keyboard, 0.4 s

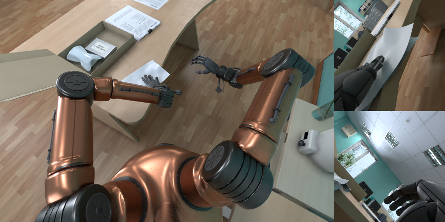R 145 616 555, -72 57 40, -50 -82 28, 47, tips 13 9 105, 18 69 105, 3 69 105, -11 70 102. L -66 682 453, -11 97 20, 46 23 -86, 26, tips 47 -87 63, 23 -121 81, 4 -131 83, -14 -122 81. Camera 1401, 0 90 44, 100 0 0

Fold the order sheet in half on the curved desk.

R> x1 L> a29 w9 e11 x3 index 0 1 0 middle 0 2 2 ring 0 0 -1
